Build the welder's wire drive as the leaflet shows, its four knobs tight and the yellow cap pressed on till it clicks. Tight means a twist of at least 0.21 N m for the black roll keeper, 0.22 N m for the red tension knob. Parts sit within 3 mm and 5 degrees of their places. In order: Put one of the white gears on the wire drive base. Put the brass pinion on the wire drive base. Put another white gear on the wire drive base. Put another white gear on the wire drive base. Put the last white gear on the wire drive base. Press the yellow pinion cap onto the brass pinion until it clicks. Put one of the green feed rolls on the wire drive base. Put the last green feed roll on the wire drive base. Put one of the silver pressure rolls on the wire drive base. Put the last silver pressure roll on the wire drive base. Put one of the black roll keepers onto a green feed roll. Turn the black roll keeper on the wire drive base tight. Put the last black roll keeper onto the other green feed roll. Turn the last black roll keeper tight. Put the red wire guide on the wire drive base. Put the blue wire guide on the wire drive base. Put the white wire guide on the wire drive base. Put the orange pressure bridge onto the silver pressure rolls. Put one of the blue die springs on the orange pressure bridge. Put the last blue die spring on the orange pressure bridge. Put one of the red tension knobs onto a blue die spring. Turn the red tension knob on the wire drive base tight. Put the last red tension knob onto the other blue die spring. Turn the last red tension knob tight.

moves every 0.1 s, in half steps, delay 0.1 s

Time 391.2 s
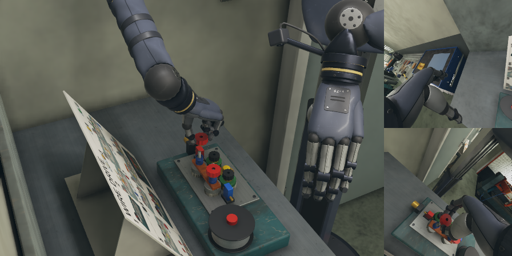C538 R507678461500600500584500555026t515527624i524568625m506568625r490543556l478541551e461591508 L550628385500600500526500597096t515512623i521394624m504394625r487393622l472396602e635574389

R499514498
hold
hold
hold
hold
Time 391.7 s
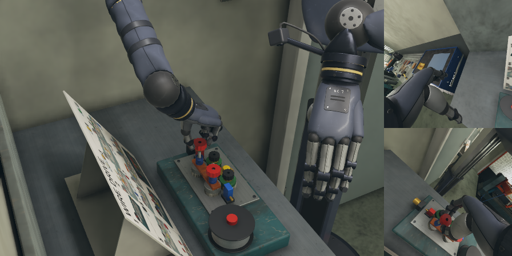C538 R506680461500600500583500556026t515527624i524568625m506568625r490543556l478541551e461593505 L550628385500600500526500597096t515512623i521394624m504394625r487393622l472396602e635574389

R501502502
R501506502
R501508502
R501510502
R500510500
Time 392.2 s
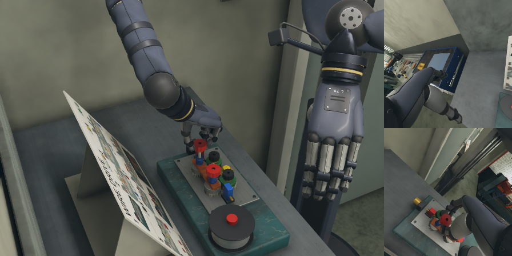C538 R506682461500600500583500556026t515527624i524568625m506568625r490543556l478541551e461593505 L550628385500600500526500597096t515512623i521394624m504394625r487393622l472396602e635574389

R502510499
R502510499
R500510500
R500510500
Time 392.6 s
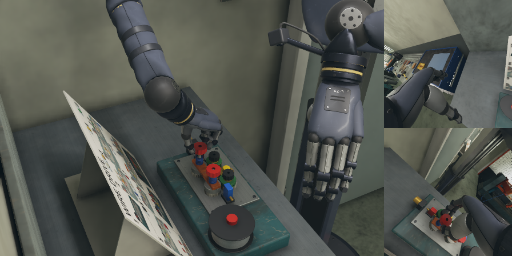C538 R506684461500600500583500556026t515527624i524568625m506568625r490543556l478541551e461594505 L550628385500600500526500597096t515512623i521394624m504394625r487393622l472396602e635574389

R500510500
Re498494494
hold
hold
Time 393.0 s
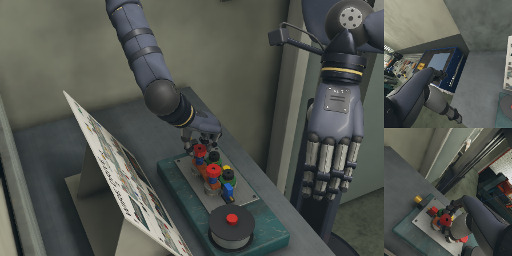C538 R506685461500600500583500556026t515526624i524567625m506568625r490543556l478541551e461595503 L550628385500600500526500597096t515512623i521394624m504394625r487393622l472396602e635574389

hold
R500500500500532500500t502519495i499491498m499492497
R500500500500562500500t502520494i499491497m499491496
R501500502500576500500
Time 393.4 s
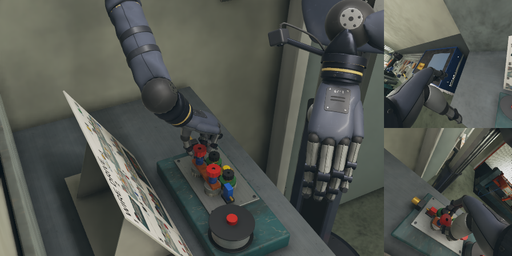C538 R506685461500600500587500548026t515527624i524567625m506568625r490543556l478541551e461593505 L550628385500600500526500597096t515512623i521394624m504394625r487393622l472396602e635574389

R501500502500576500500
R500500500500576500500
R500500500499570498500t502515496i499493498m500493498
R500500500499542498500t501505499i500498499m500498499
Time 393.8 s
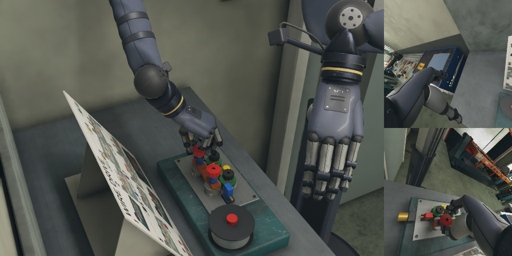C538 R506686461500600501599500488026t515527624i524567625m506568625r490543556l478541551e461586514 L550628385500600500526500597096t515512623i521394624m504394625r487393622l472396602e635574389

R500500500498506501500t500499500i500501500m500501500
R502500499498454501500t500498500i500502500m500502500
R502500499500412500500t500497500i500503500m500503500
R502500499502392499500t500497500
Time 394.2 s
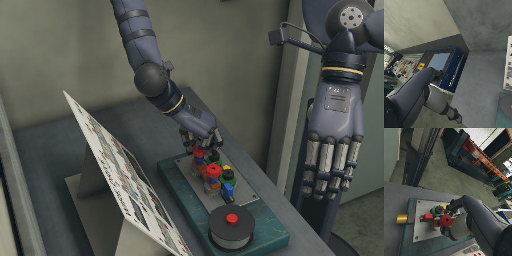C538 R506686461500600500599500490029t515525624i524569625m506570625r490543556l478541551e461585515 L550628385500600500526500597096t515512623i521394624m504394625r487393622l472396602e635574389

R501500497500388500500m500501500
R499500498501388502500e503550426
R500500500501386502500
R500500500501386502500t500499500r500499502l500499501
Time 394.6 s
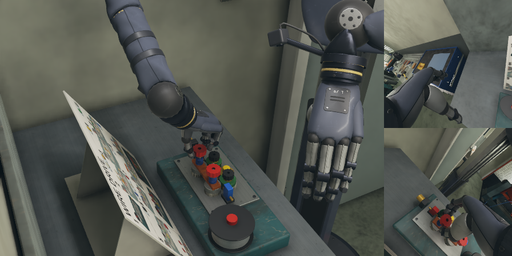C538 R506686461500600499570500571034t515522624i524571625m506572625r490543556l478541551e461596502 L550628385500600500526500597096t515512623i521394624m504394625r487393622l472396602e635574389

R500500500501388502500m500501500r500497503l501498505e512530431
R500498500501388502500i499501500r500498506
R502498499501386502500
R502500499501386502500r500500503l500500502
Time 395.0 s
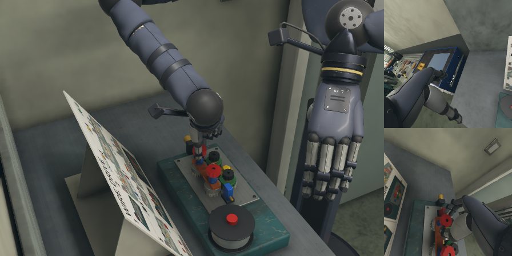C538 R506686461501600500496500600036t515521624i524572625m506572625r490540561l479539555e463603489 L550628385500600500526500597096t515512623i521394624m504394625r487393622l472396602e635574389

R500500500501388502500m501500500r500500502l500500502
R500500500501388502500r500500502
R500500500501388502500t500504500i500497500m500496500r500500504l500500503
R502498499498388501500t500505500e499492492
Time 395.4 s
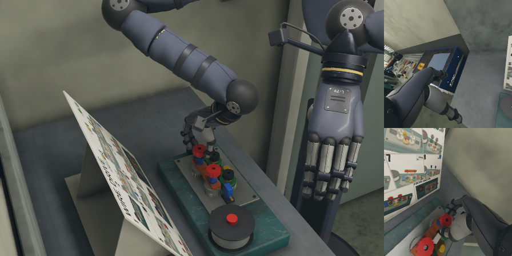C538 R506686461501600500424500565036t515521624i523572625m507572625r490540563l478539557e466606482 L550628385500600500526500597096t515512623i521394624m504394625r487393622l472396602e635574389

R502498499498396501500t500505500i500497500m500496500
R500498500501434502500t500499500i500497500m500496500
R501500502501484502500i500496500m500501500
R500500500500544500500m500501500
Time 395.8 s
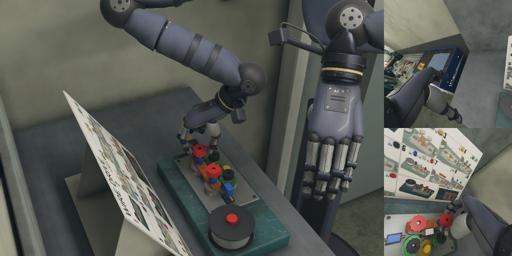C538 R506686461500600501401500511030t516524625i524569625m506568625r490540566l478539559e465605482 L550628385500600500526500597096t515512623i521394624m504394625r487393622l472396602e635574389

R499500498500588500500t500506499i500499500m500498499
R500500500500608500500t500512497i499497499m500494498r500500497l501500498
R503500501500612500500t501517496i499495499m500492498
R501500502500612500500t502518495i499493498m500491497r500500497l501500497e493492516
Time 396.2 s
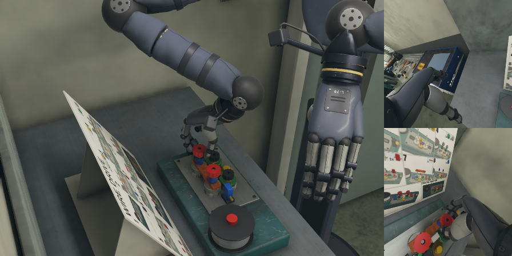C538 R506686461500600500426500567028t515525624i524568625m506568625r490540565l479539558e466607481 L550628385500600500526500597096t515512623i521394624m504394625r487393622l472396602e635574389

R501500502500612500500t502519495i499491498m500489497r500500497
R501500502499610498500r500500497l501500498
R501498502499610498500r500500497l501500498
R501498502499610498500t502519495r500500497l500500498
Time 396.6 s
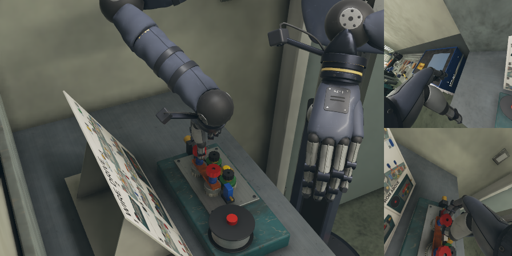C538 R506686461500600500499500600026t515526624i524567625m507568625r490540561l479539556e464605486 L550628385500600500526500597096t515512623i521394624m504394625r487393622l472396602e635574389

R501500502499610498500
R503500501500610500500i499493498r500501497l500500498
R503500501500612500500
R503500501499612498500
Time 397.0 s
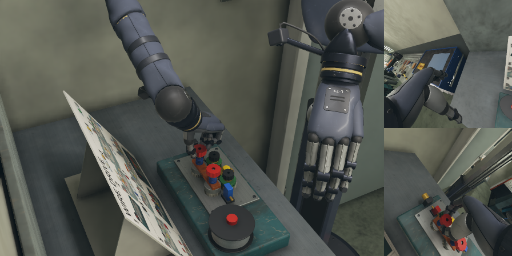C538 R506686461499600501572500569026t515525624i524567625m507567625r490540558l479539553e461599499 L550628385500600500526500597096t515512623i521394624m504394625r487393622l472396602e635574389

R501500502497610499500t502519495r500501499l500501499
R503500501498610501500
R502498499500602500500
R500498500499564498500t503519495m499490496r499501499l500501499
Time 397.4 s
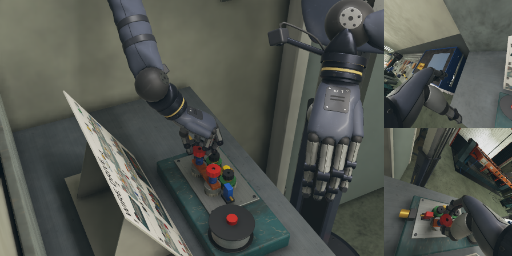C538 R506686461500600501600501494026t515526624i524567625m507567625r490541557l479540552e461588513 L550628385500600500526500597096t515512623i521394624m504394625r487393622l472396602e635574389

R500500500497524499500
hold
hold
R503498501500496500500t501514496i499494498m499493497r500501500
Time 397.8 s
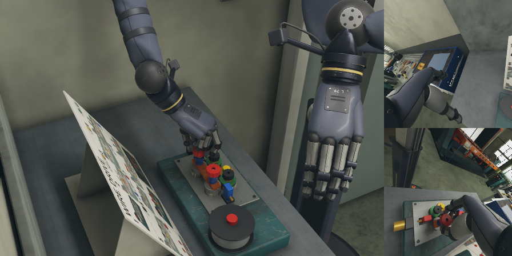C538 R506686461500600500597500475026t516526624i524567625m506567625r490542556l478541551e461584517 L550628385500600500526500597096t515512623i521394624m504394625r487393622l472396602e635574389

R503498501500488500500t500505499i500498499m500498499
R502500499500452500500t500499500i500501500m500501500r500499500
R502500499500412500500t500498500i500502500m501502500r500499500
R500500500500392500500t500497500i500503500m500503500e495548438
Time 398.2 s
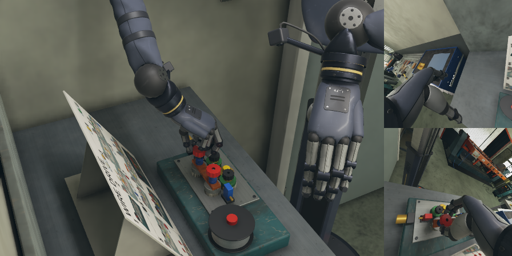C538 R506686461500600500600500498029t517524624i524568625m506568625r490542556l478541551e461586515 L550628385500600500526500597096t515512623i521394624m504394625r487393622l472396602e635574389

R500500500501388502500i500503500m500504500
R499498498501388502500t499498500
R502500499501388502500t499499500r500499502l501498502
R500500500501388502500i500501500r500499506l501498505
